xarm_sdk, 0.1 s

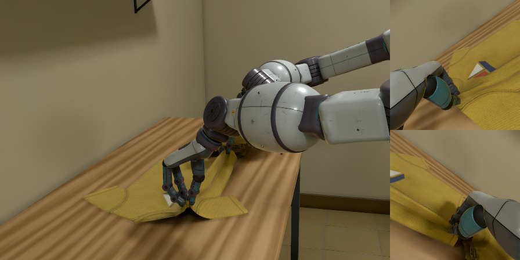R 723 1 863, 1 -1 -100, 100 1 1, 0, tips 21 46 154, 32 62 155, 6 63 154. L 720 419 862, 1 1 -100, -100 0 -1, 0, tips 21 -43 154, 28 -62 154, 7 -62 154. Base. Camera 355 1431 1325, 30 -92 -26, -95 -30 -4
right.set_servo_cartesian([722.7, 0.7, 862.8, 179.5, 0.4, 90.3])
right.set_gripper_position(0)
right.move_thumb(20.7, 45.7, 153.9)
right.move_index(32.1, 62.1, 154.9)
right.move_middle(5.8, 63.1, 153.8)
left.set_servo_cartesian([720.3, 418.7, 861.8, -179.3, 0.4, -89.7])
left.set_gripper_position(0)
left.move_thumb(21.2, -42.9, 154.2)
left.move_index(27.6, -62.0, 154.5)
left.move_middle(6.6, -62.4, 154.5)
base.move(0.0, 0.0, 0.0)

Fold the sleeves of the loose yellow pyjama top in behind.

right.set_servo_cartesian([722.2, 0.9, 877.0, 179.7, 0.5, 90.3])
right.move_thumb(25.0, 77.8, 140.5)
right.move_index(28.1, 41.8, 145.5)
right.move_middle(6.9, 55.7, 149.4)
left.set_servo_cartesian([720.4, 418.7, 877.7, -179.5, 0.4, -89.7])
left.move_thumb(24.8, -75.0, 141.3)
left.move_index(28.8, -41.2, 145.8)
left.move_middle(6.6, -53.9, 149.4)
base.move(-0.1, -0.1, 0.0)
